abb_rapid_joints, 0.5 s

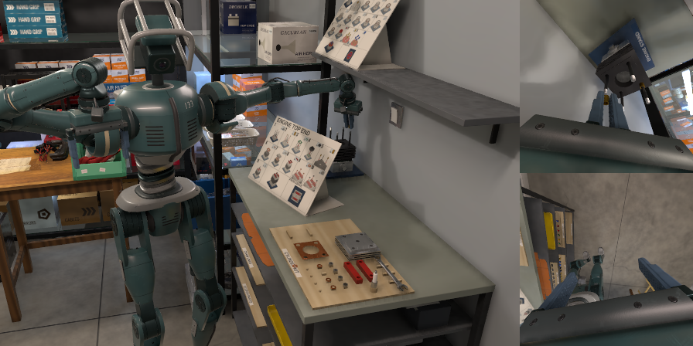R joints 137 63 -103 108 -60 110 -131, 360 -298 418, 0 0 -100, 0 -100 0, 110. L joints 93 112 -84 56 69 -85 -125, 76 848 231, -12 31 -94, -93 -37 0, 11. Torso joints 483. Base. Camera 1453 -595 842, -75 53 -40, 57 82 1
T_ROB_R: MoveAbsJ [137.1,62.5,-103.3,108.1,-60.0,110.3,-131.5], vmax, fine, tool0;
T_ROB_R: g_MoveTo 110.0;
T_ROB_L: MoveAbsJ [92.9,112.0,-83.9,55.8,68.7,-85.3,-125.3], vmax, fine, tool0;
T_ROB_L: g_MoveTo 10.5;
Set_torso [483.1];
Set_base [0.0,0.0,0.0];

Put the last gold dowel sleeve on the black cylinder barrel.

T_ROB_L: MoveAbsJ [93.0,111.0,-84.8,53.5,69.1,-84.1,-126.4], vmax, fine, tool0;
T_ROB_L: g_MoveTo 8.6;
